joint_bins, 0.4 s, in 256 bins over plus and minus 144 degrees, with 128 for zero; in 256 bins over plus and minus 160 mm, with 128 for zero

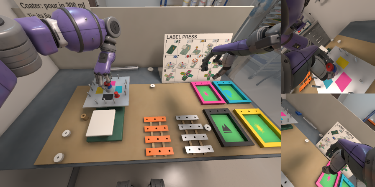R joints 68 65 -12 120 71 -91 20, 480 -302 228, -1 0 -100, 97 25 -1, 39, tips 15 20 124, 24 74 125, 6 73 125, -10 40 66. L joints 127 18 -106 61 118 -116 -154, 518 144 153, 0 0 -100, 96 -29 0, 37, tips 18 -22 124, 23 -74 126, 5 -75 125, -10 -40 63. Torso joints 388. Base. Head -3 50. Camera 177 -3 463, 65 -3 -76, -4 -100 0

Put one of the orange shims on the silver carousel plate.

128 128 128 128 128 128 128 104 128 128 128 128 128 128 128 128 128 128 128 128 132 127 123 128 132 129 127 99 127 128 128 128 129 127 128 129 128 128 128 129 129 128 128 128 128 128
